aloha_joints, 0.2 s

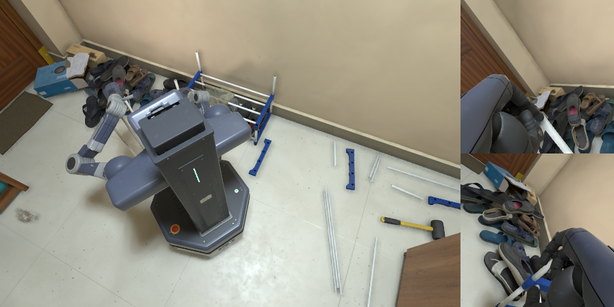R joints -24 16 41 106 22 -71 -36, 540 -200 350, 33 11 -94, 90 27 35, 18, tips 17 24 106, 17 70 108, 7 43 74, -10 40 66, -22 39 59. L joints 33 75 -66 109 24 -79 60, 577 78 573, 50 -13 -86, -86 3 -51, 0, tips 21 -44 80, 15 -61 128, 6 -43 74, -10 -41 66, -22 -38 60. Torso joints 19. Base. Camera -518 56 1586, 43 -22 -88, -54 -84 -5
[0.572, 1.302, -1.159, 1.902, 0.422, -1.375, 1.055, 0.00, 0.021, -0.044, 0.080, 0.015, -0.061, 0.128, 0.006, -0.043, 0.074, -0.010, -0.041, 0.066, -0.022, -0.038, 0.060, -0.422, 0.287, 0.723, 1.844, 0.382, -1.240, -0.623, 0.19, 0.017, 0.024, 0.106, 0.017, 0.070, 0.108, 0.007, 0.043, 0.074, -0.010, 0.040, 0.066, -0.022, 0.039, 0.059, 0.019, 0.000, 0.000, 0.000]

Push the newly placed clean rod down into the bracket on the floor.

[0.568, 1.276, -1.192, 1.870, 0.447, -1.378, 1.047, 0.00, 0.021, -0.044, 0.080, 0.023, -0.030, 0.116, 0.006, -0.043, 0.075, -0.010, -0.041, 0.066, -0.021, -0.039, 0.060, -0.421, 0.292, 0.722, 1.840, 0.378, -1.244, -0.623, 0.19, 0.017, 0.024, 0.106, 0.017, 0.071, 0.107, 0.007, 0.044, 0.074, -0.010, 0.040, 0.066, -0.021, 0.040, 0.059, 0.017, 0.000, 0.000, 0.000]
